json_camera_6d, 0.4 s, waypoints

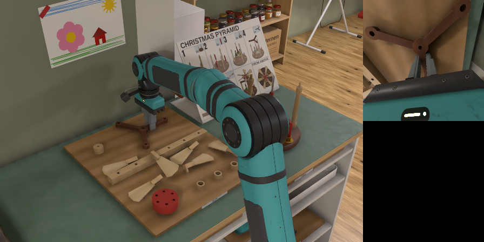R -108 13 1480, 0 84 54, -64 -42 64, 15. Camera 848, 0 -84 -55
{"arm": {"position": [-0.108, 0.013, 1.480], "rotation": [-0.767, 0.346, -0.540, -0.642, -0.420, 0.642], "gripper": 0.015}}

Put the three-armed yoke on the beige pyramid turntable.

{"arm": {"position": [-0.108, -0.010, 1.466], "rotation": [-0.767, 0.346, -0.540, -0.642, -0.420, 0.642], "gripper": 0.000}}
